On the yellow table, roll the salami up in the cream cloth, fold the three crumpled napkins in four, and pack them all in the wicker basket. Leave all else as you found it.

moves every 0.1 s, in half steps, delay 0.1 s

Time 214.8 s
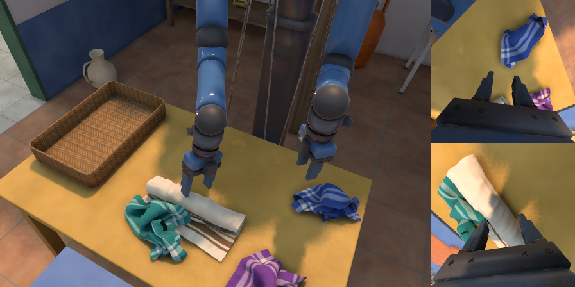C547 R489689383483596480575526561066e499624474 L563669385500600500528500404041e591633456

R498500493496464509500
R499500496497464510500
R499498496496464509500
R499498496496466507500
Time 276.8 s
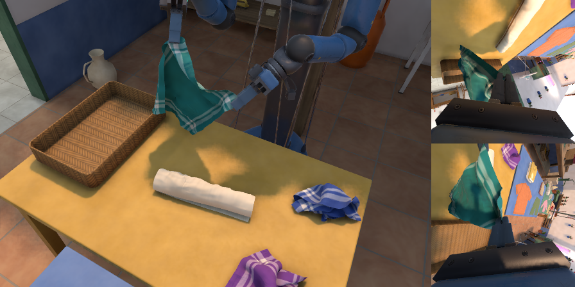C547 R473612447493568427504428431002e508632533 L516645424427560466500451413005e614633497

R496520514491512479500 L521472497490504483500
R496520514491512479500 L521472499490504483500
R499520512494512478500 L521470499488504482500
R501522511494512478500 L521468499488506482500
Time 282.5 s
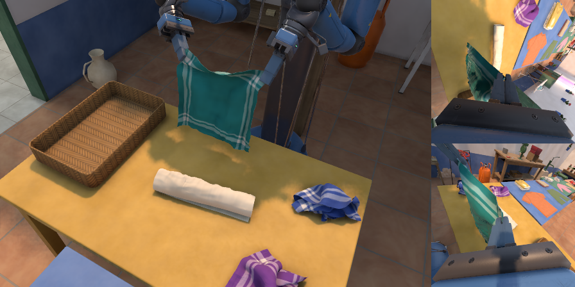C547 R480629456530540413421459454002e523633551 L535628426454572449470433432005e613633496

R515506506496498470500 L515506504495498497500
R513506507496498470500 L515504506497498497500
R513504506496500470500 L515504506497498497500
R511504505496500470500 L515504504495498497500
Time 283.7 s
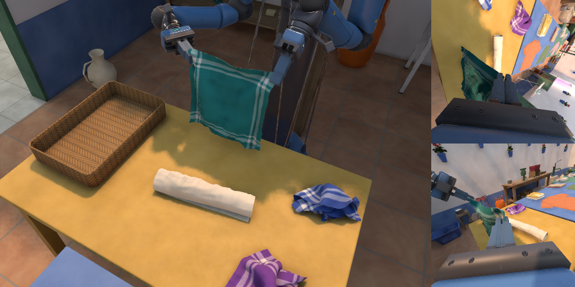C547 R485631459546512412411500454002e526633552 L541630428459570442469429436005e620633500

hold
hold
hold
hold
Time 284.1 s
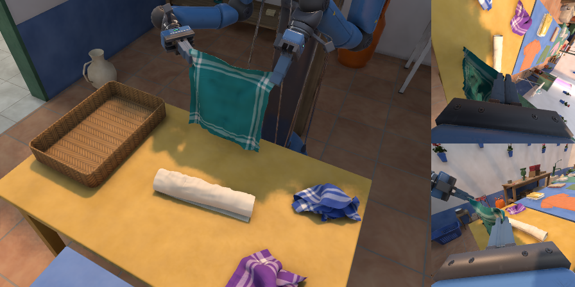C547 R485631459546512412411500454002e526633552 L541630428459570442469429436005e620633500

hold
R499516498 L499516498503500497500
R495534495 L497534495505500495500
R494540492 L494540490507500496500
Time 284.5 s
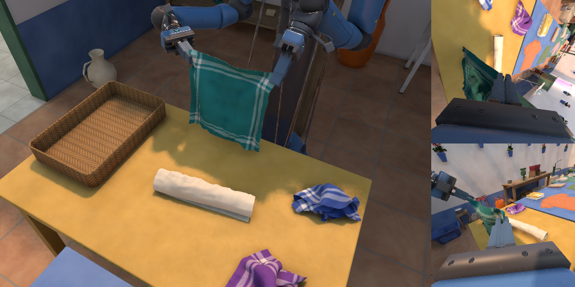C547 R485633458546512412411500453002e525633552 L541632428460572443468431435005e620633500

R493540488 L493540488507500498500
R490534483 L492534481507500496500
R487528478 L489528479507500496500
R484524473 L485522471507500496500
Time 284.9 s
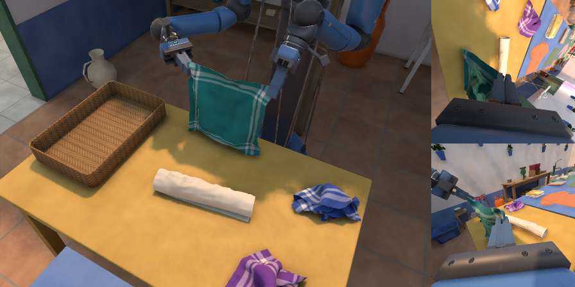C547 R483642455546512412412500453002e522633550 L539640424462576447466435432005e617633498

R482522468 L482522468507500496500
R482522466502502501500 L482522466507500496500
R482522466 L482522466507500496500
R482522468502500501500 L483522469507500496500
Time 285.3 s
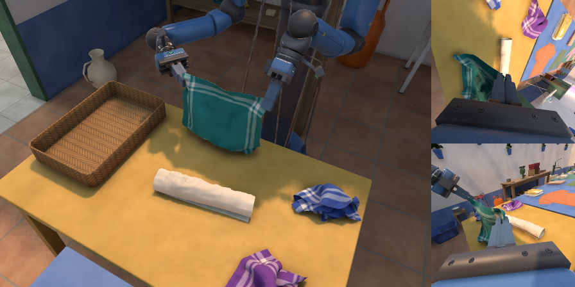C547 R479647448546512412411500454002e516633546 L535646417465580452464441428005e609633492

R483524469504498499500 L485524471507500496500
R483528471506498500500 L485526471507500496500
R485532471509498498500 L485530469507500496500
R485534471511496499500 L483532469507502496500
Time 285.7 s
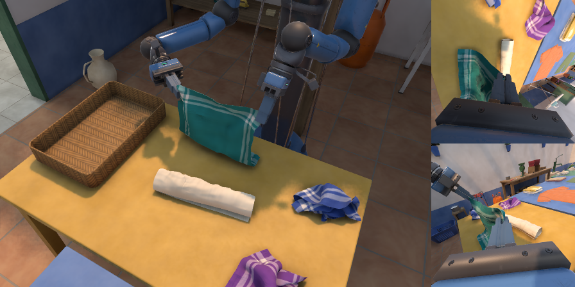C547 R475653441547515413412502453002e509633540 L532652410468584456462446425005e603632486

R483534471511496499500 L483534471507502496500
R483536471511498499500 L483534471507500496500
R483536469511498499500 L483534471507500496500
R483534471510496501500 L485534471507500496500
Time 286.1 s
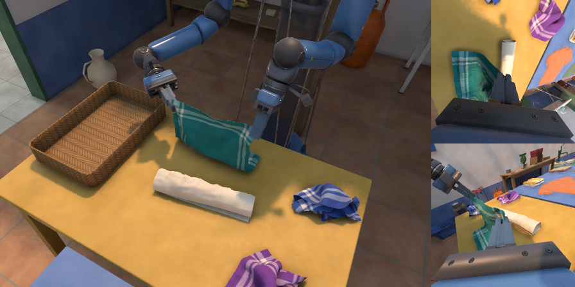C547 R472661434550521416413507451002e501631533 L528659404470588462460452422005e598631480

R484534473510496501500 L487534472507500498500
R486532474511498499500 L486534474507500496500
R486530476511498499500 L488530476507500496500
R487528480511496499500 L489526479507500496500
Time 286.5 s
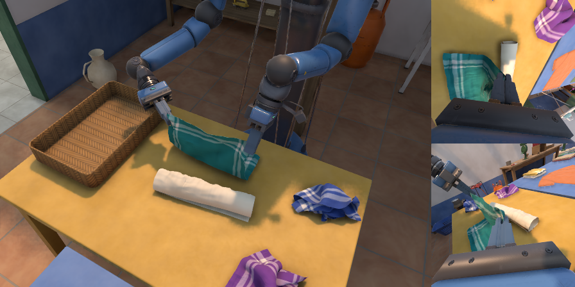C547 R468668428552527419415511449002e494627525 L524667397473591467458458419005e593629474

R488524482511496499500 L490524483507500496500
R491520485511496499500 L491520485507500496500
R495516488508496500500 L495514488507500496500
R498508493506498500500 L498506493
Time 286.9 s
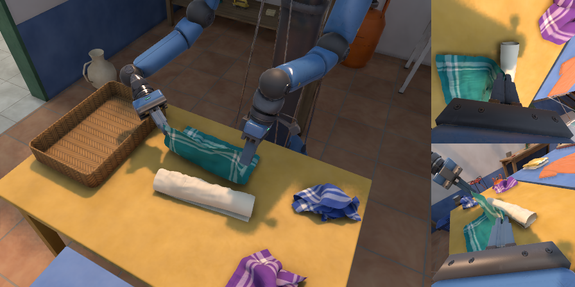C547 R466674424555532423417516447002e488624519 L522673393476593473457465417005e589626468

L500502500
hold
hold
hold
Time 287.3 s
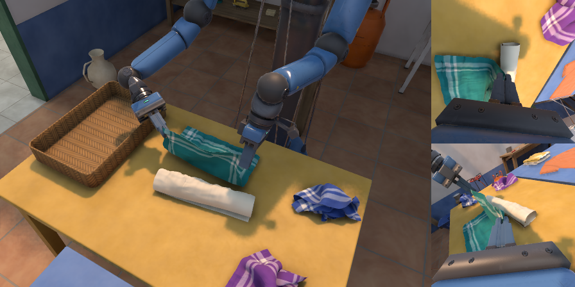C547 R466674424555534424417518447002e487623519 L522673393477594474457466417005e588626468

hold
hold
hold
R501500502494492509500 L501500502
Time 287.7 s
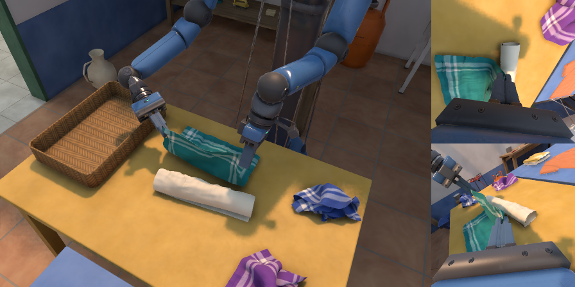C547 R466674424555534424417518447002e487623519 L522673393477594474457466417005e588626468

R503500505487484517500 L501500504498500501500
R502502507486482521500 L501502504497500503500
R504504507488480522500 L503502505497500503500
R504502507488480522500 L503502505495500503500
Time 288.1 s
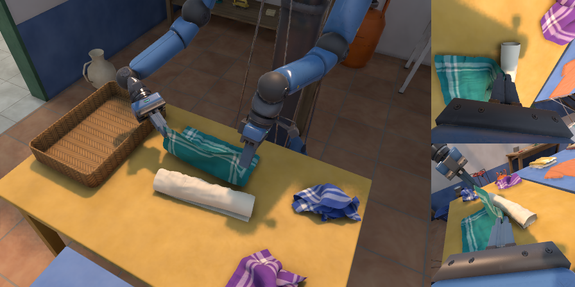C547 R466675425559535427422502437002e485622517 L522674394476593472457464417005e590627470

R504502507488480522500 L503502505
R504502507486480521500 L502504507498500501500
R502502507486482521500 L502504507497500503500
R504502509486482521500 L504502507495500503500
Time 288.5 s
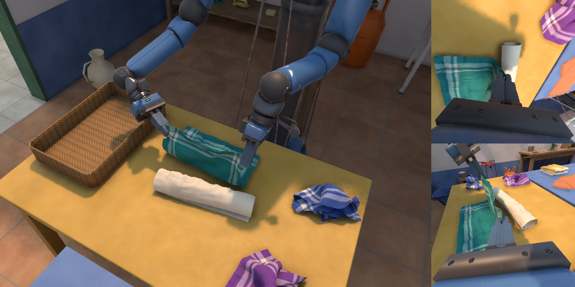C547 R467675426564538433434483427002e483620515 L523675395474592470458461418005e592628472

R504504509486480521500 L504502509
R504504509488480522500 L504504509498500501500
R504504509488482522500 L504504509495500503500
R504504509486482521500 L504504509
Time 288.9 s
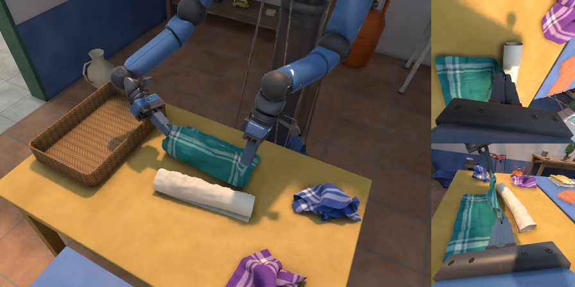C547 R468676428567542439449466421002e483620514 L524675397473590467459458419005e594629475

R506504510486480521500 L503504511498500501500
R506504510488480522500 L503504511498502501500
R504504509488482522500 L505506512495502503500
R503506511486482521500 L505506512
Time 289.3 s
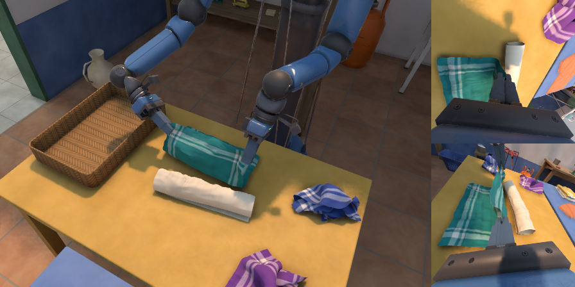C547 R469677430568548444468451419002e483620514 L524676399471589465459456421005e596630478

R505506512487480519500 L505506512498500501500
R505506512489480520500 L505506512498500501500
R503506511488482522500 L505508512495500503500
R505508512486482521500 L505506512
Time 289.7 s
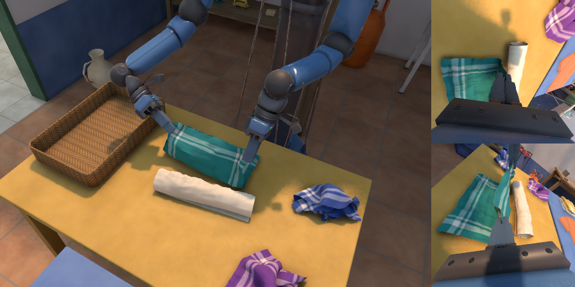C547 R470679433568553449488439422002e485621515 L526678402470588463459453422005e599631482

R505508512486480521500 L507508514498500501500
R505508512489480520500 L507508514495498503500
R507508514491478518500 L507510514493498504500
R508510517492476516500 L508512517491500504500
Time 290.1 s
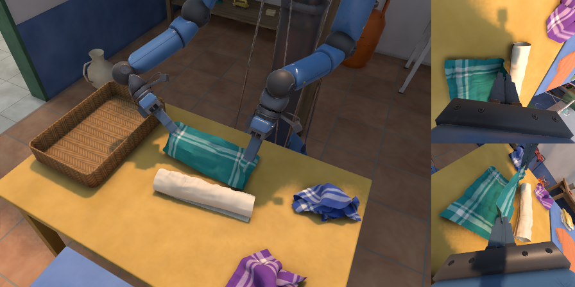C547 R471681435566559454510432428002e486622516 L527680405468586460461449423005e603632486

R508514517492474514500 L508514519491500504500
R509518519494474513500 L509518521491500504500
R509518519496474514500 L510522523491500504500
R511520521494474515500 L512524524491498504500
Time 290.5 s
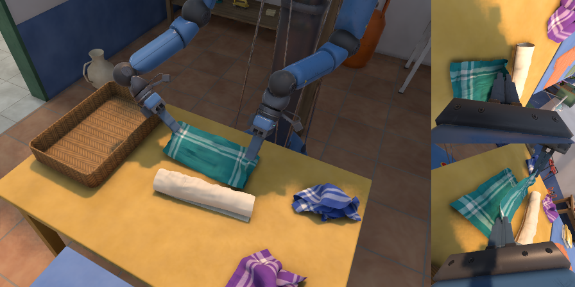C547 R473684439568564464531430436002e486622515 L529684409466582454462443427005e608633491

R510522523494474515500 L512524524489498503500
R510524523494474515500 L512524526489500503500
R510522523494476515500 L512524524491500504500
R511522521496478515500 L512522524491500504500
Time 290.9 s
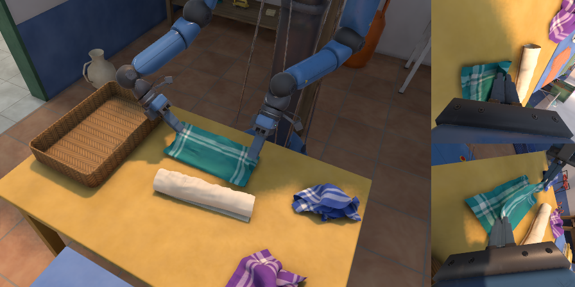C547 R475689444566570474551432447002e488622515 L531689414464577447465436432005e614633496

R511522521497482518500 L512522524489498503500
R511524521497490520500 L512524524489498503500
R513526522496496522500 L512526524489498503500
R512526524496498522500 L512526526489498503500
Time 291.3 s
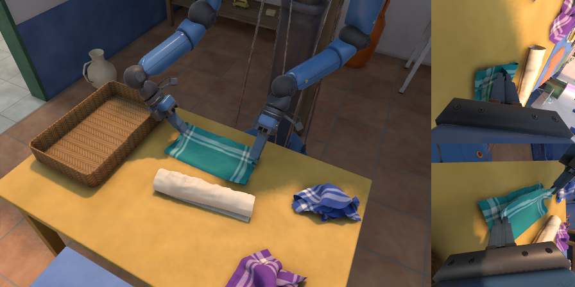C547 R477695449558578479566439455002e495626520 L534695420463572441467430436005e619633500

R512524524496500522500 L510522523489500501500
R509520519498500524500 L512518518489498501500
R507516512498498522500 L509516513491498502500
R502510507499498512500 L502508507
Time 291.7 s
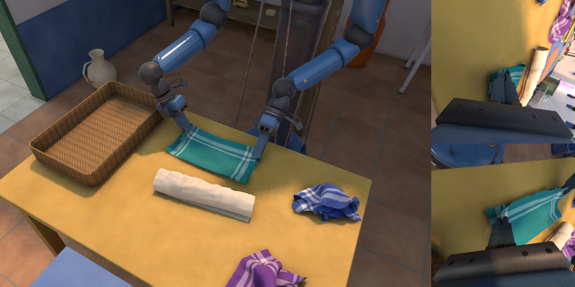C547 R480700454544587478576451457002e503630528 L537699424463566434469425442005e623632501

L501502502498500499500
hold
hold
hold
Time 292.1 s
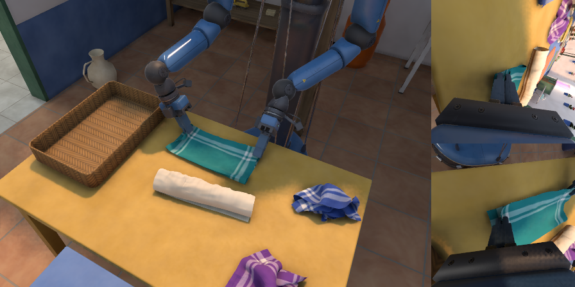C547 R480701454541588477578453458002e503630529 L537700425463565433469424443005e623632501

R500498500500500500510 L500500500500500500510
R500498500500500500505
R498500499500500500508 L500500500500500500505
R498500499 L499500498
R498498499500500500511 L499498498500500500510
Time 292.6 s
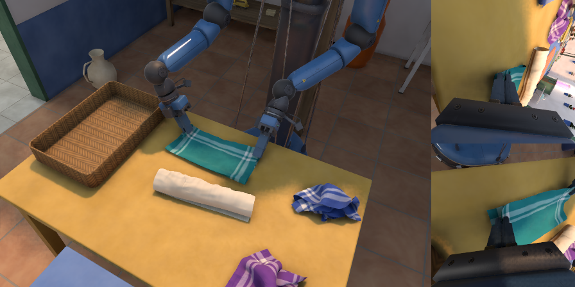C547 R479701454541588477577453458004e503630529 L536700425463564433469424444015e623632501

R498498499
L500500500
R500500500
hold
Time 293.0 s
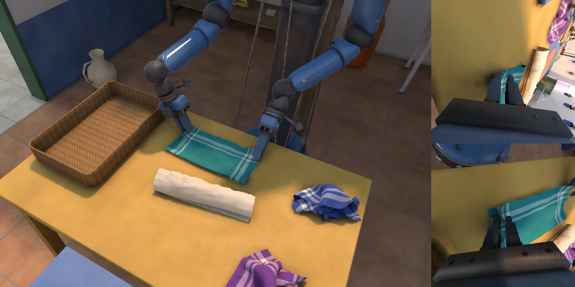C547 R479700454541588477577453458015e503630528 L536700424463565433469424443015e622632501

hold
R495492505 L506494510
R487484509499500502503 L513488522500500500503
R484478512 L517482529
R484476512500500500504 L515478529
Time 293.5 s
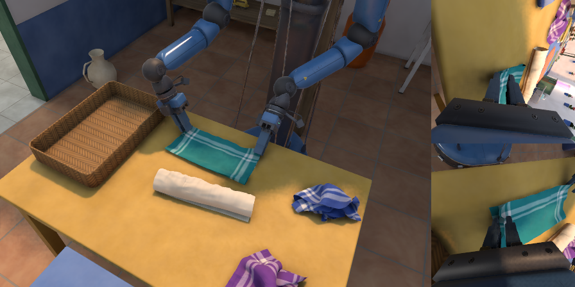C547 R477698456541589477578453458015e503630529 L539697428463565433469424443018e627632502

R488476507502500501500 L513478520502498501500
R495478503503500505500 L510478511508494500505
R504482493504500509500 L513478497516490500500
R514484485505500512504 L522476487523486500500
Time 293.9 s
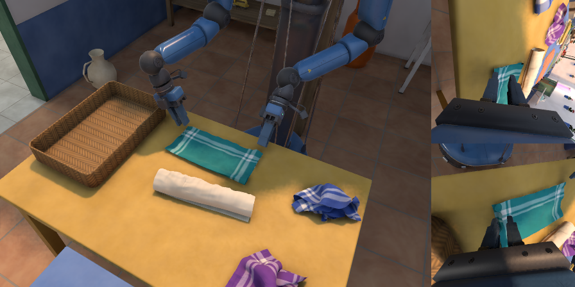C547 R476693456537590479579457457019e504631530 L542693431466569436472428437023e630631504

R525482476507500512500 L530474479525486498500
R535482468507500512500 L536472472525486498506
R541484461507500512500 L542470468525484498500
R546486458507500512504 L545470464525484498500
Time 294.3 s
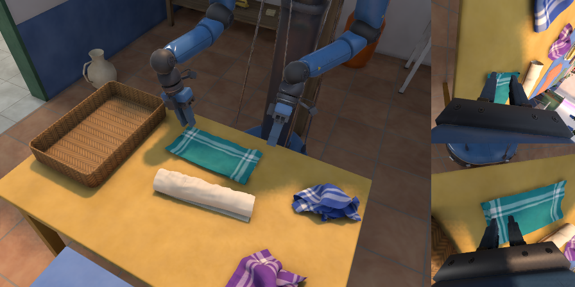C547 R483689449528595484583467455023e506631528 L550686425473581447479442421029e627631507

R549488457507500512500 L545472462525484498500
R549492457507500512500 L545474464525484498504
R548496459507500512500 L542476468523484500500
R550498459505500512500 L539480469521482499500
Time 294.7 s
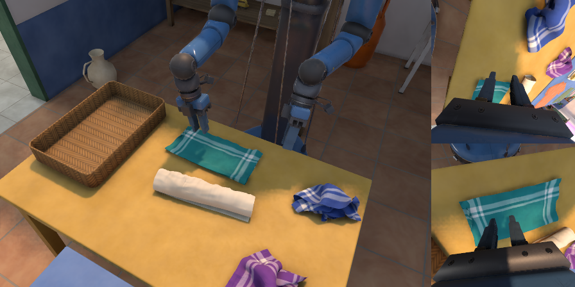C547 R493687440519598490586479453027e509629522 L559681418479589461489458410033e619632505

R557504457504500509500 L537480468517480498500
R564506455504500507500 L537480468513480497500
R568510454504500507500 L537482468513480499500
R571512451504500509500 L538482467515480500503
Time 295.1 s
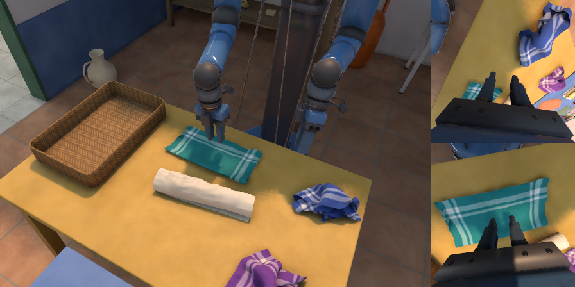C547 R507689430512599493587486453027e512627513 L568676411484594469503469405033e614633499

R571512451504500507500 L536482466515482500500
R569512450504500507503 L533484467513482499504
R564512455504500507500 L532486473513480497500
R558512461504500509500 L529486477513480497500
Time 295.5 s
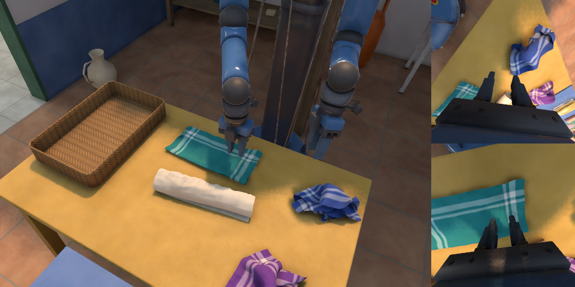C547 R523692419505600497588494452027e518620500 L575673404489597477517480404037e610633490

R547508469504500509500 L524488481513480499500
R535506476504500507500 L518492486513482499500
R518502486 L508494492508490500500
hold
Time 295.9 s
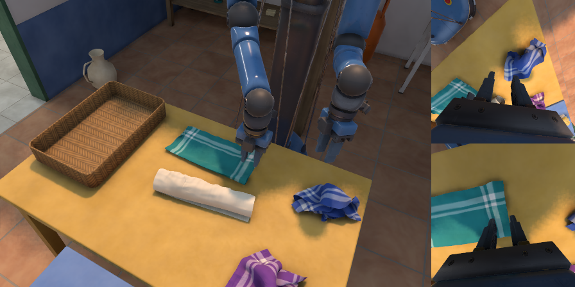C547 R531694414499600500588501452030e523614490 L579671400491598485529488405037e608632483

R499500502
hold
hold
hold
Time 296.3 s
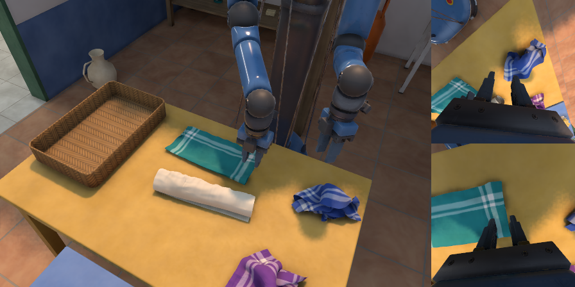C547 R530694414500600500588500452030e523614491 L579671400491598485529488405037e608632483

R500508500501500502500
R499518502503500505500
R501524502503500505500
R501526502503500505500
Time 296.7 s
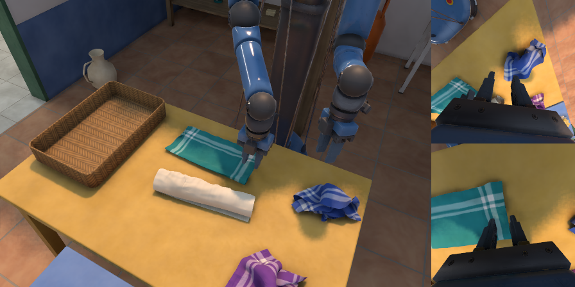C547 R531697414497600501588503452030e524612488 L579671400491598485529488405037e608632483

R499526502503500505500
R499520502503500505500
R499510502
hold
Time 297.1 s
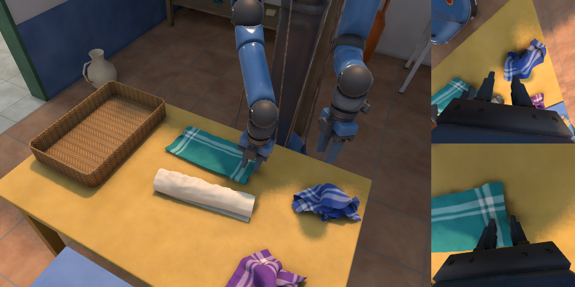C547 R530702414494600503588507452030e525607483 L579671400491598485529488405037e608632483

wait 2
R500502500
R500504500
hold
R500502500
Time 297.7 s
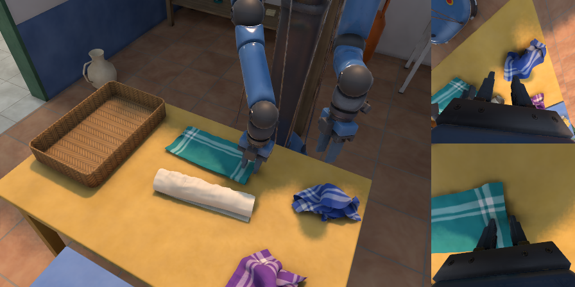C547 R530702414494600503588507452030e525607483 L579671400491598485529488405037e608632483

hold
R499502502500500500495
R499504502
R497502503500500500488
